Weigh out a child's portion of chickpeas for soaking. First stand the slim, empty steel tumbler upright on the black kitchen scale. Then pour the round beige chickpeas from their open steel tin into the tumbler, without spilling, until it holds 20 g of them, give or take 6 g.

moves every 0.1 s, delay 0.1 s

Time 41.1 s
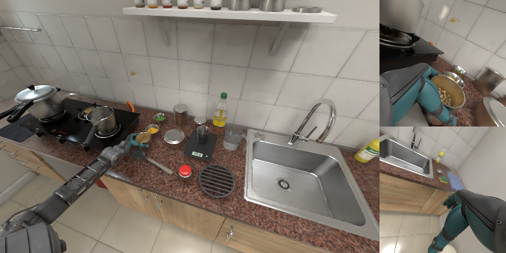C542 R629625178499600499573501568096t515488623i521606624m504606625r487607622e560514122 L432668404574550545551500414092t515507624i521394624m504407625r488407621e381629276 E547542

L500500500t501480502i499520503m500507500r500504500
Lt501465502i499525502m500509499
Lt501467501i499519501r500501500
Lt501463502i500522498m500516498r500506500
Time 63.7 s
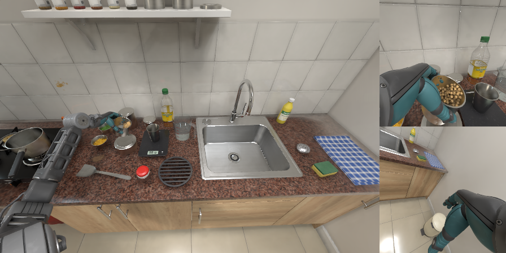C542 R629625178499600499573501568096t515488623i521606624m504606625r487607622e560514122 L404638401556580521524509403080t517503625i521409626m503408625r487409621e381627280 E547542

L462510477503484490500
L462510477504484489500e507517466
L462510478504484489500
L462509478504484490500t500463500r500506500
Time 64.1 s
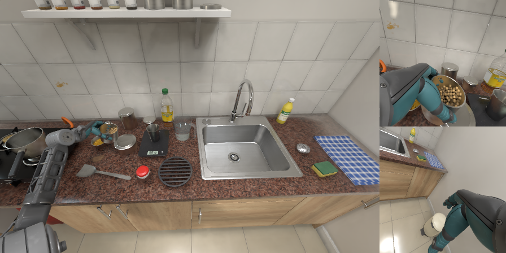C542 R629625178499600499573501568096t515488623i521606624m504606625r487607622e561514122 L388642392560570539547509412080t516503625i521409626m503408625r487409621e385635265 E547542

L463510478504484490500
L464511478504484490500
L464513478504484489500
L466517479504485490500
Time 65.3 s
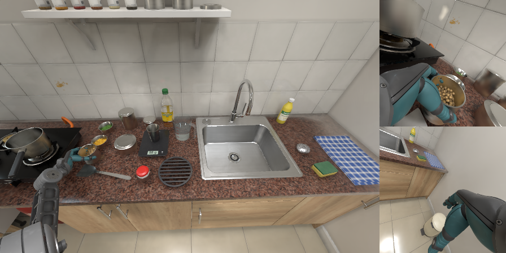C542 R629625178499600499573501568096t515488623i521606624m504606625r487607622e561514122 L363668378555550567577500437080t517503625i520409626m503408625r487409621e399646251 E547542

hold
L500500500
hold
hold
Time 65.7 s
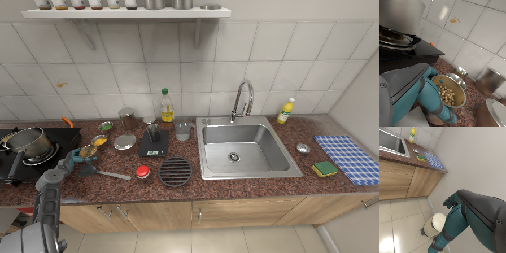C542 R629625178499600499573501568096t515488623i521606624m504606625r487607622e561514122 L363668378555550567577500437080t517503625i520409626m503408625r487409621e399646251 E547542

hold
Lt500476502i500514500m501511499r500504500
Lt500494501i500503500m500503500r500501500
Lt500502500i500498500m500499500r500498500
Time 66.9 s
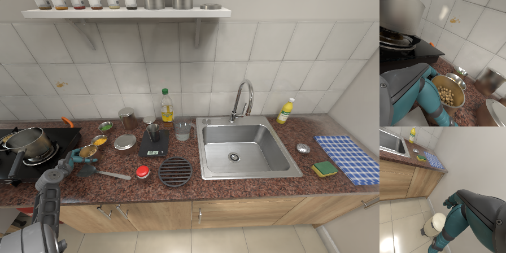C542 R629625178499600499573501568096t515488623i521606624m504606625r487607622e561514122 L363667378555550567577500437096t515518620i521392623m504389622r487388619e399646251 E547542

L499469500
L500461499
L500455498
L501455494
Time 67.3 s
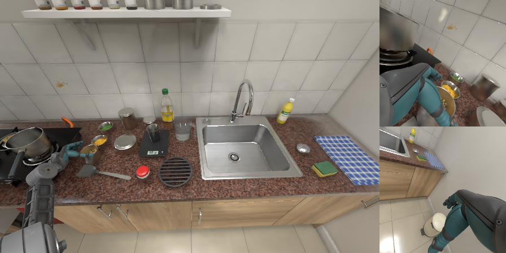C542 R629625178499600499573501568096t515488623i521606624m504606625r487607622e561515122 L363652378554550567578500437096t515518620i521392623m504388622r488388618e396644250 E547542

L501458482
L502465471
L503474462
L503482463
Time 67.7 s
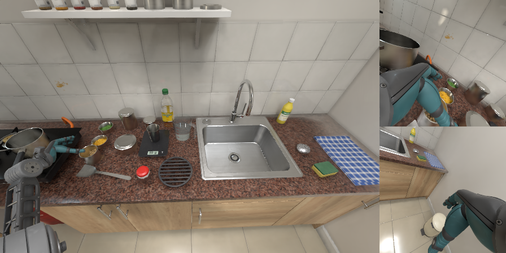C542 R629625178499600499573501568096t515488623i521606624m504606625r487607622e561514122 L364637367554550567578500437096t515518620i521392623m504388622r488387618e395643242 E547542

L502488471
L501493481
L501496491
L500499497
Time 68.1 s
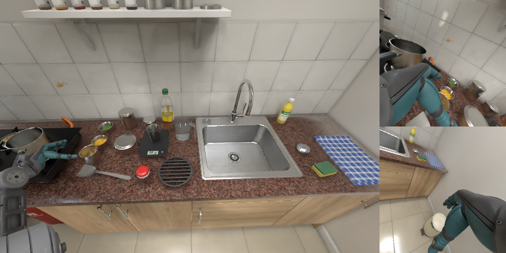C542 R629625178499600499573501568096t515488623i521606624m504606625r487607622e561514122 L364633358554550567578500437096t515518620i521392623m504388622r488387618e396642235 E547542

hold
hold
hold
hold
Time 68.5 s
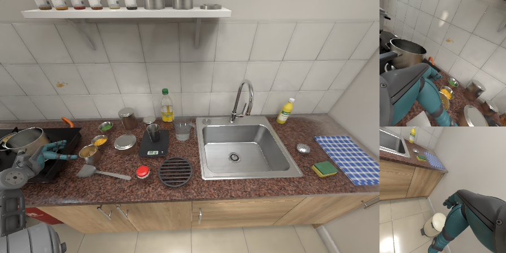C542 R629625178499600499573501568096t515488623i521606624m504606625r487607622e561515122 L364633358555550567577500437096t515518620i521392623m504388622r488387618e396642235 E547542

hold
hold
hold
hold
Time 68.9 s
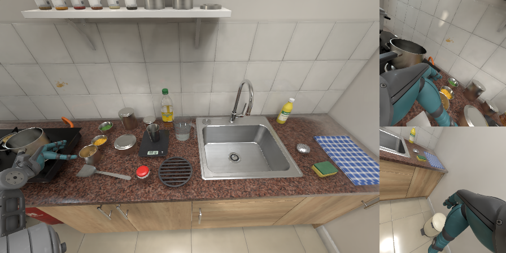C542 R629625178499600499573501568096t515488623i521606624m504606625r487607622e561515122 L364633358555550567577500437096t515518620i521392623m504388622r488387618e396642235 E547542

done
